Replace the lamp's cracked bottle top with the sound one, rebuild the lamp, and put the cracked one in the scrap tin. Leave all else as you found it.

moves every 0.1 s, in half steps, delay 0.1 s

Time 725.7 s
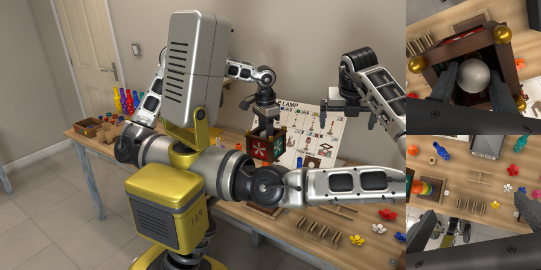C526 R589598439513591541596500471110e594589358 L541623481500600500453500588043e472549481

L502498501500382500500e502502501
L502498501500380500500e501502503
L500498500500380500500e500500500
L500498500500380500500e500498496
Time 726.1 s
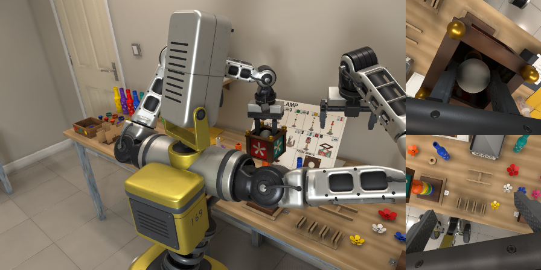C526 R589598439513591540596500471110e594589358 L542623481500600500404500529043e472549481

L500498500500380500500e502500501
L499498502500380500500e501500503
L499498502500382500500e501498498
L499498502499382502500
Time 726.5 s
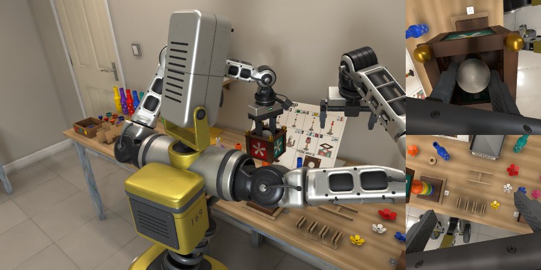C526 R589598439513591541596500471110e594589358 L542623481500600500417501444043e472549481

L500498500499380502500
L500498500500406500500
L500498500500454500500
L499498502499488502510
